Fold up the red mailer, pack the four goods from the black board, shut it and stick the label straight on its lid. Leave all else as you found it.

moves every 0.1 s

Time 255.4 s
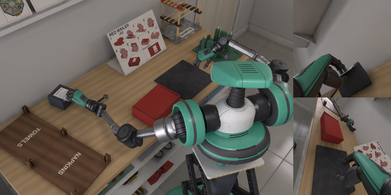C546 R588793607494599513402497480026t515527625i524567626m506567625r490540566l479540559e673752552 L393810563423550539544587477010t515467624i524442626m506442626r490460566l479461560e484783469

Lt500496500m500500499
Lt500496500
Lt500496500
Lt500496500i499500500
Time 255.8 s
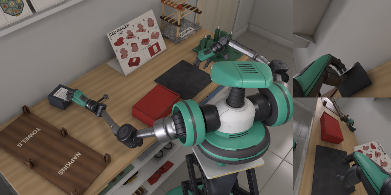C546 R588793607494599513402497480026t515527625i524567626m506567625r490540566l479540559e673752552 L393810563423550539544587477006t515462624i524442625m506442625r490460566l479461560e484783469

Lt500496500
Lt500496500
Lt500499499m500502499
Lt501494498i500504499m500505498r500500498l500500499
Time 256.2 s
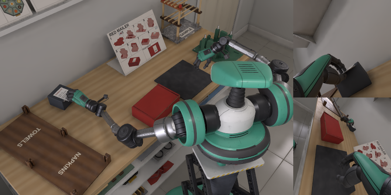C546 R588793607494599513402497480026t515527625i524567625m506567625r490540566l479540559e673752552 L394810563423550539544587477003t515459624i523441625m506441626r490460566l479461560e484783469

Lt501490496i499507498m499507497r500500497l500500497
Lt501489496m499508497
Li499507497m499508496r500500497
Lr500500497l501499498
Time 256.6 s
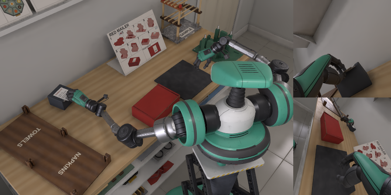C546 R588793607494599513402497480026t515527625i524567625m506567625r490540566l479540559e673752552 L393810563423550539544587477000t515456623i524443625m506442625r490460563l479461557e484783469

Ll501499498
Lt501492497r500500497l501499498
Ll500500498
Lr500499497l500500498
hold
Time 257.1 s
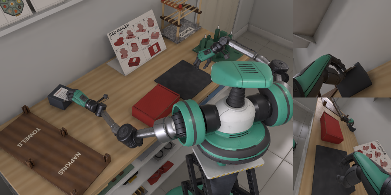C546 R588793607494599513402497480026t515527625i524567625m506567625r490540566l479540559e673752552 L393810563423550539544587477000t515456623i524443625m506443625r490459559l479460553e484783469

Lr500499498l500499498
hold
Lr500499498
L501501499
L507499497
L513495493i498507498m500508497r499499499l500499499
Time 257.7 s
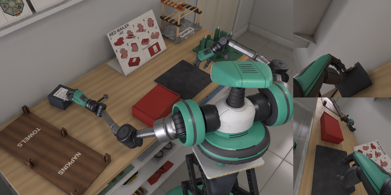C546 R588793607494599513402497480026t515527625i524567625m506567625r490540566l479540559e673752552 L394810562423550539544587477000t516456623i524443625m506443625r490458556l478459552e484783468

L522488489501500500500
L528480486e490491466
L533473485
L538470485m500504498r500499500
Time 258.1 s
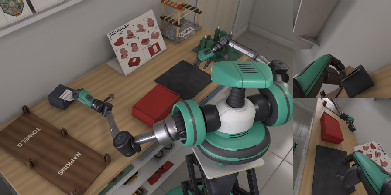C546 R588793607494599513402497480026t515527625i524567625m506567625r490540566l479540559e673752552 L405803557423550540544587478000t515456623i523445624m506446624r490458556l478458551e480780454

L544473487
L549477489
L551481490t500491496m499504498
L552483490e495484487
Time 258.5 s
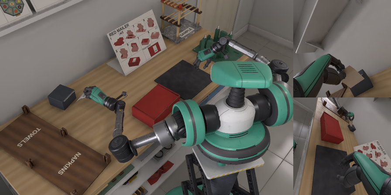C546 R588793607494599513402497480026t515527625i524567626m506567625r490540566l479540559e673752552 L425793551423550540545587477000t515456623i523445624m507446624r490457556l478458551e477772443

L552485491500502500500
L552486492500503500500
L553488495500503500500
L554491498499504500500
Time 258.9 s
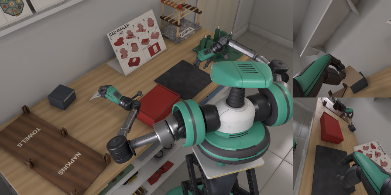C546 R588793607494599513402497480026t515527625i524567626m506567625r490540566l479540559e673752552 L447788548424550542544586476000t515457623i523445624m506446624r490457556l478458551e476768439

L555495502499504500500e506516504
L555497504500504499500e509524508
L555497506500504499500e513530511
L555499506500504500500e516532513
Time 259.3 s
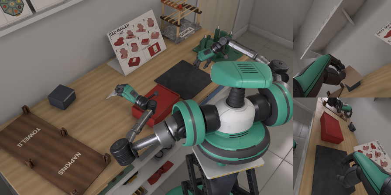C546 R588793607494599513402497480026t515527625i524567626m506567625r490540566l479540559e673752552 L470787549428552546544586472000t515457623i523445624m506446624r490457556l478458551e479777442

L556498506500504500500e518532516
L556499506500504500500e520532518
L555499506500504500500e522531519
L554499506500504500500e525529521
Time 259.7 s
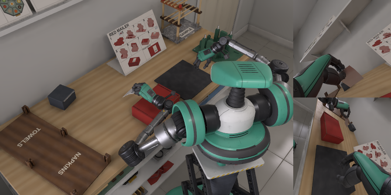C546 R588793607494599513402497480026t515527625i524567625m506567625r490540566l479540559e673752552 L493786551430552549542586470000t515457623i523445624m506446624r490457556l478458551e488790449

L555499506500505499500e527527522
L555499506500505499500t499491497e529525523
L555499506500504500500e531523524
L553499506500504500500e531520523
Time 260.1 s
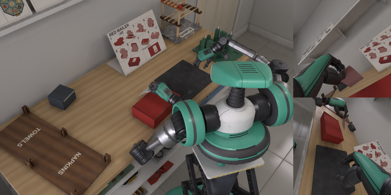C546 R588793607494599513402497480026t515527625i524567625m506567625r490540566l479540559e673752552 L516786553433552553541585467000t515457623i523445624m506446624r490457556l478458551e500801459

L543499504500504499500e525514518
L531499503500504499500
L516500502500503500500
hold
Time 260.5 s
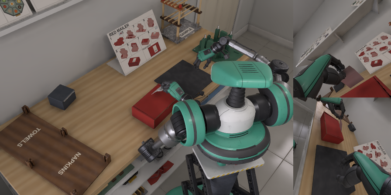C546 R588793607494599513402497480026t515527625i524567625m506567625r490540566l479540559e673752552 L530785555436553556539585465000t515457623i523445624m506446624r490457556l478458551e508806464

L500500500
hold
hold
hold
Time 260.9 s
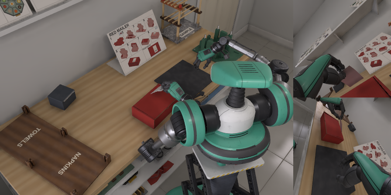C546 R588793607494599513402497480026t515527625i524567626m506567625r490540566l479540559e673752552 L530785555436553557539585465000t515457623i523445624m506446624r490457556l478458551e508806464

L501500500 B500499502
L501500501500501500500 B500499503
L502500502 B500498505
L502499503500502500500 B500498506
